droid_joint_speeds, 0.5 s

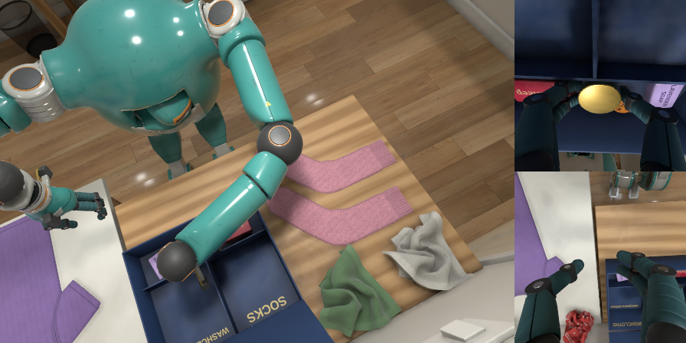R joints 112 89 -61 132 113 -95 -24, 369 -228 191, -1 0 -100, -10 100 0, 47, tips 0 -33 146, 12 31 146, -12 31 147. L joints 110 28 -73 71 -80 93 -18, 498 -31 45, -25 -2 -97, 9 -100 0, 50, tips 0 34 145, 12 -32 146, -12 -33 146. Torso joints 385. Base. Camera 689 143 852, -39 5 -92, 34 94 -9

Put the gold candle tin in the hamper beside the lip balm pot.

[0.00, 0.00, 0.00, 0.00, 0.00, 0.00, 0.00, 0.63, 0.000, 0.000, 0.000, 0.000, 0.000, 0.000, 0.000, 0.000, 0.000, -0.01, -0.01, -0.01, -0.01, -0.01, -0.01, -0.01, 0.72, 0.000, 0.000, 0.000, 0.000, 0.000, 0.000, 0.000, 0.000, 0.000, 0.000, 0.000, 0.000, 0.000]
